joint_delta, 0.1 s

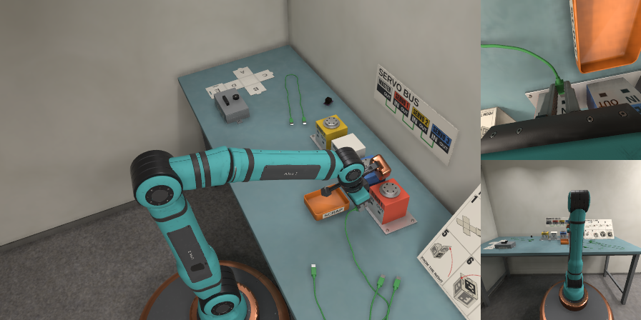R joints 10 -11 122 1 54 -5, 572 -83 860, 26 -2 -97, 9 100 0, 14. Base. Camera -64 -803 2000, 24 68 -69, 89 -43 -12

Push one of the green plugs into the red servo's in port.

R499510490498500507486 B500500500
